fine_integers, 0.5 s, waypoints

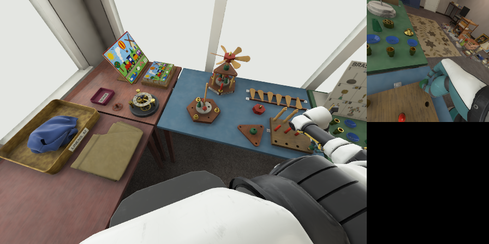R 115 -761 67, 6 -26 -96, -96 -26 1, 2, tips 15 35 124, 16 59 125, 6 44 70, -10 40 62, -21 39 56. Base. Camera 57 -30 732, 52 -18 -83, -32 -95 0
11525,-76119,6692,23519,-17964,3101,190,1529,3452,12386,1566,5926,12517,622,4358,6987,-962,3972,6184,-2064,3924,5579,0,0,0

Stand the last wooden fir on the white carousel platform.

11622,-76052,8103,23596,-18012,3043,8,1614,4497,12093,1706,4917,12197,627,4367,6510,-949,4073,5724,-2064,3977,5258,28,41,2
